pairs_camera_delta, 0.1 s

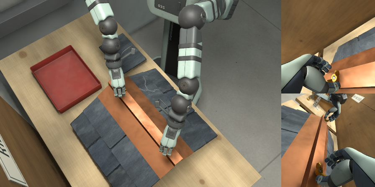R -81 -20 1157, 2 46 89, 16 87 -46, 37, tips 13 15 104, 17 65 105, 4 64 105, -10 64 102. L 96 195 1052, 2 47 89, 35 -83 43, 37, tips 13 -15 104, 17 -65 105, 3 -65 105, -10 -65 102. Base. Camera 2037, -1 -46 -89

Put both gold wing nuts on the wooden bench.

R: position x=+0 y=+5 z=+10 rotation rx=+0.0 ry=+0.0 rz=-0.2 grip=-4 thumb thumb_x=+0 thumb_y=+1 thumb_z=+0 index index_x=+1 index_y=-2 index_z=+0 middle middle_x=+0 middle_y=-1 middle_z=+0 ring ring_x=+0 ring_y=+0 ring_z=+0 | L: position x=+0 y=+3 z=+5 grip=-3 thumb thumb_x=+0 thumb_y=-3 thumb_z=+0 index index_x=+0 index_y=+3 index_z=+0 middle middle_x=+0 middle_y=+1 middle_z=+0 ring ring_x=+0 ring_y=+0 ring_z=+0 | base forward=+0 left=+0 turn_left=+0.0
